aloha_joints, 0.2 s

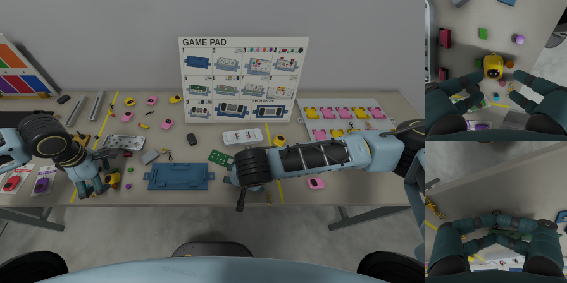R joints 72 37 -102 131 48 -90 24, 342 -97 778, 28 -8 -96, 28 96 0, 0, tips 18 -6 108, 19 7 108, -19 6 109, -19 -6 109. L joints 78 90 -97 132 77 -76 60, 332 327 809, 1 0 -100, -96 -28 0, 42, tips 19 32 116, 19 -26 110, -19 -27 111, -19 29 113. Torso joints 632. Base. Head 0 56. Camera 122 1 1320, 56 0 -83, 0 -100 0
[1.358, 1.563, -1.693, 2.301, 1.338, -1.319, 1.047, 0.37, 0.019, 0.032, 0.116, 0.019, -0.026, 0.110, -0.019, -0.027, 0.111, -0.019, 0.029, 0.113, 1.248, 0.653, -1.782, 2.287, 0.836, -1.564, 0.422, 0.00, 0.018, -0.006, 0.108, 0.019, 0.007, 0.108, -0.019, 0.006, 0.109, -0.019, -0.006, 0.109, 0.632, 0.000, 0.000, 0.000, 0.001, 0.979]

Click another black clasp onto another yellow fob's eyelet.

[1.359, 1.563, -1.691, 2.302, 1.338, -1.322, 1.047, 0.34, 0.019, 0.028, 0.111, 0.019, -0.027, 0.111, -0.019, -0.027, 0.111, -0.019, 0.028, 0.111, 1.246, 0.653, -1.785, 2.284, 0.831, -1.562, 0.423, 0.00, 0.018, -0.005, 0.108, 0.019, 0.004, 0.106, -0.019, 0.003, 0.107, -0.019, -0.002, 0.107, 0.632, 0.000, 0.000, 0.000, -0.001, 0.977]
